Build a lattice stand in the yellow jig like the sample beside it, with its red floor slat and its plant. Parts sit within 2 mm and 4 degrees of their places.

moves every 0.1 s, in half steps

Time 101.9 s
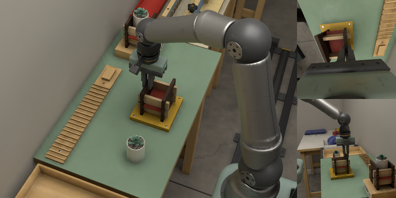C550 R504759482500600500407500537009e558657424

hold
hold
hold
R500498500
R500484500
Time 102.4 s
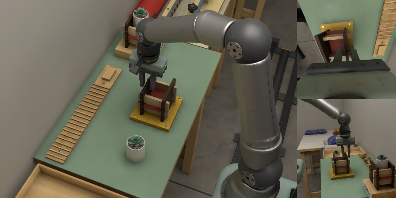C550 R504759482500600500407500537025e559657424

R499466496
R495462467
R489468435500500500540
R485480412500500500540
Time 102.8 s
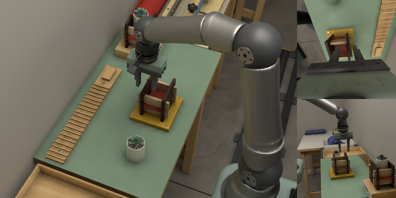C550 R503752475500600500407500537042e562654418

R484494405500500500532
R486500401
R485500400
R483504401
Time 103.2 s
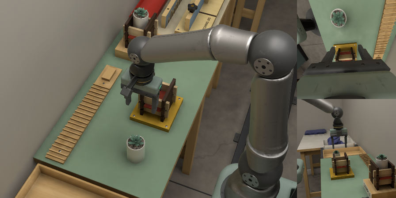C550 R499751451500600501407500537074e568652409

R484508405
R486514417
R489522433
R493524456
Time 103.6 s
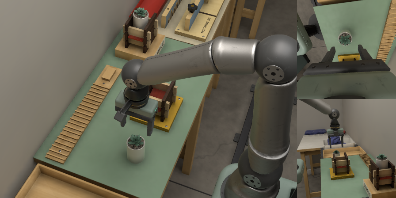C550 R497755434500600501407500537074e570651405

R496520474
R498514489
R499510496
hold
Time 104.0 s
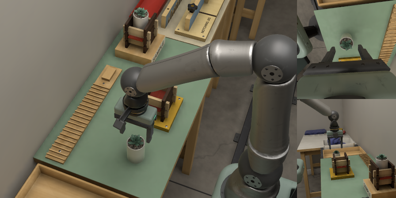C550 R496758431500600500407500537074e569651405

hold
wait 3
R500518500
R500536500
R500548500
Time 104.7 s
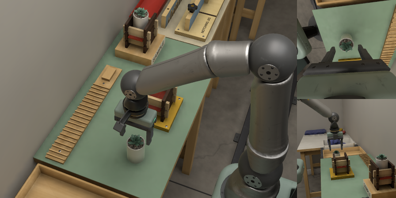C550 R496762431500600500407500537074e567652406

R502552499
R500542500
R500524500
R500510500
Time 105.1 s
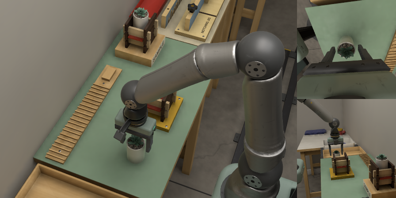C550 R496770431500600500407500537074e562653409

hold
R500500500
R500500500500500500496
R500500500
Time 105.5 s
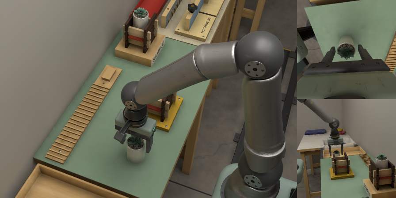C550 R496771431500600500407500537070e561653410

R500500500500500500496
hold
R500500500500500500496
hold
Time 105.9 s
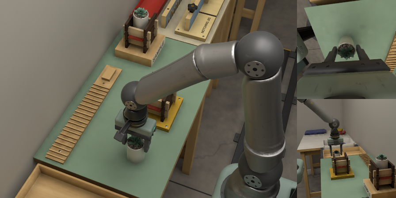C550 R496771431500600500407500537062e561653410

R500500500500500500496
hold
R500500500500500500496
hold
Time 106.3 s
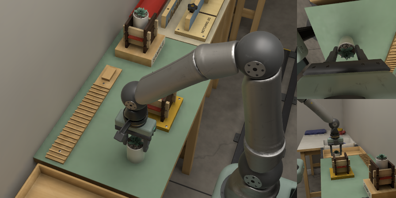C550 R496771431500600500407500537056e561653410

R500500500500500500496
hold
R500496500
R500480500
R500460503
R505438515
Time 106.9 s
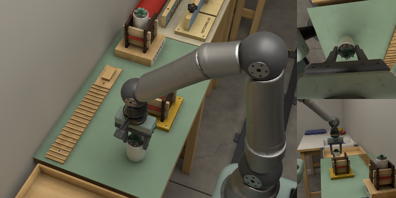C550 R496766431500600500407500537056e564652408

R510420531
R515412545
R519416555
R521420561
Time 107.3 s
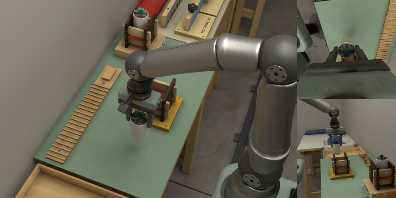C550 R500748441500600500407500537056e573651404

R525424566
R527436574
R528450581
R530470590500500500500
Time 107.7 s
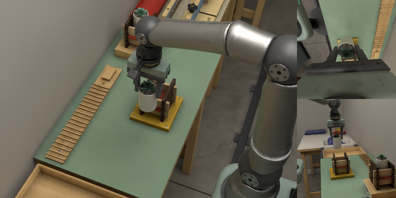C550 R505734457500600500407500537056e575651405

R531486592
R529500583
R526508570
R518514548
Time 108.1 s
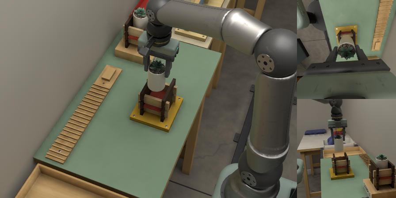C550 R512733475500600500407500537056e571652411

R509516529
R503512513
R501510504
R502508499
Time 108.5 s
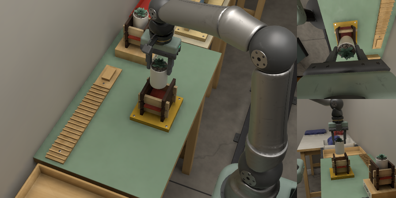C550 R513737479500600500407500537056e569652413

R500504497
R499502498
R500502500
hold
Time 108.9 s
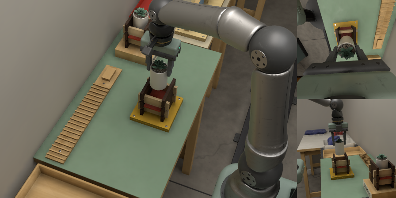C550 R513738479500600500407500537056e569652413

hold
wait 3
R499504498
R499512498
R499526498
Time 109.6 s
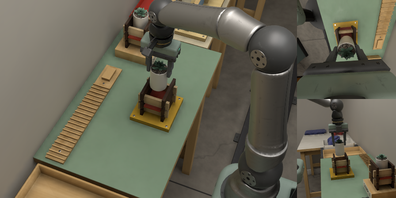C550 R513739479500600500407500537056e569652413

R500536500
R500542500
R500544500
R500540500
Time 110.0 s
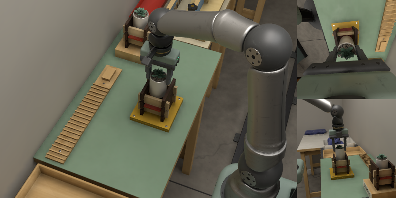C550 R513749479500600500407500537056e567653416

R500530500
R500518500
R500510500
hold
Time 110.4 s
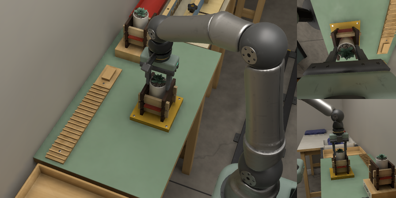C550 R513754479500600500407500537056e565654417

hold
R500500500500500500520
hold
hold
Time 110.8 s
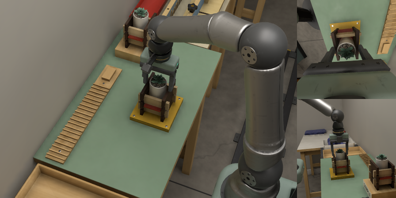C550 R513754479500600500407500537076e565654417

hold
R500498500
R500484500
R500468500
R502448499
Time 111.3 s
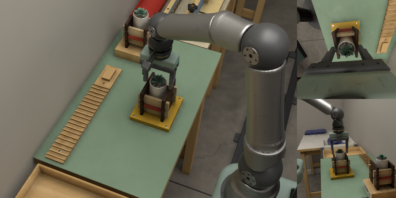C550 R513750479500600500407500537076e566653416

R500434500
R500436500
R500448500
R500462500
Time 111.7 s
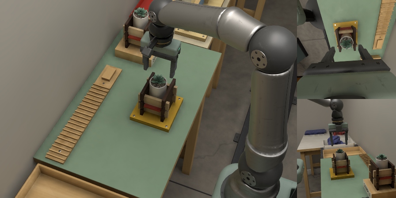C550 R513737479500600500407500537076e570652413

R500478500
R500492500
R500498500
hold
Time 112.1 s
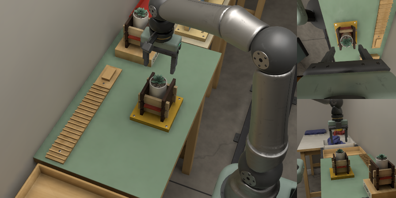C550 R513734479500600500407500537076e570652412

hold
hold
hold
hold
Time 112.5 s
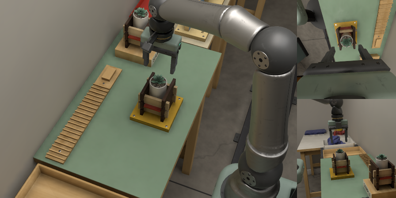C550 R513734479500600500407500537076e570652412

hold
hold
hold
hold
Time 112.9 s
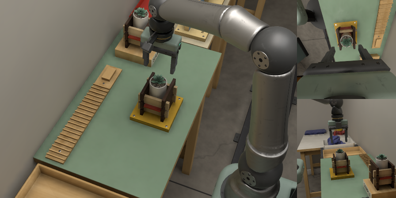C550 R513734479500600500407500537076e570652412

done
